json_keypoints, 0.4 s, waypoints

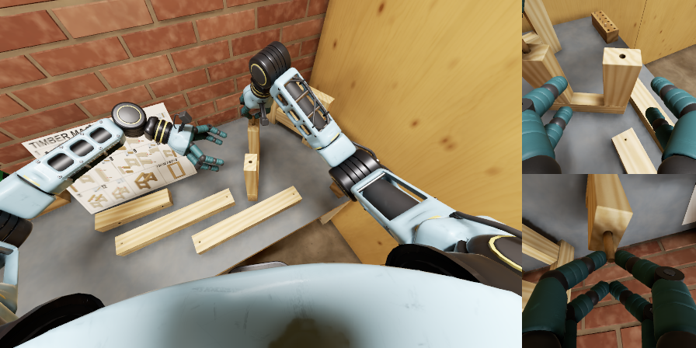R 604 -48 1044, 45 14 -88, -10 99 11, 6, tips 18 -9 131, 19 12 132, -19 7 130, -19 -7 130. L 468 71 1022, -11 -84 -53, -99 12 1, 83, tips 19 50 131, 19 -50 131, -19 -49 132, -19 50 131. Base. Camera 122 -8 1448, 51 -7 -86, -13 -99 0
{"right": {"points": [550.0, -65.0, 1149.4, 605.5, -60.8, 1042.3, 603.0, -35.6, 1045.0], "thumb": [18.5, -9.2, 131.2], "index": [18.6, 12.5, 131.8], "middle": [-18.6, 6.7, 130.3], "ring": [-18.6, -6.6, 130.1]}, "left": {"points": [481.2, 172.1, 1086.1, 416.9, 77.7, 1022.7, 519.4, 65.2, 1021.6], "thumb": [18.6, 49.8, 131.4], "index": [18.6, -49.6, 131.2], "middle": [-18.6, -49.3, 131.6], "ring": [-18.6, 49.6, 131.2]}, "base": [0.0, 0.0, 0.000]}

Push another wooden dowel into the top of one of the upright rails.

{"right": {"points": [549.7, -64.8, 1143.9, 605.0, -57.8, 1037.2, 603.1, -38.0, 1039.3], "thumb": [18.4, -4.6, 129.2], "index": [18.6, 4.1, 128.3], "middle": [-18.6, 2.1, 128.3], "ring": [-18.6, -2.1, 128.1]}, "left": {"points": [481.1, 172.7, 1086.2, 416.5, 78.4, 1022.7, 519.6, 65.7, 1021.6], "thumb": [18.6, 50.0, 131.4], "index": [18.6, -50.3, 131.1], "middle": [-18.6, -49.6, 131.5], "ring": [-18.6, 50.0, 131.1]}, "base": [0.2, -0.1, 0.000]}
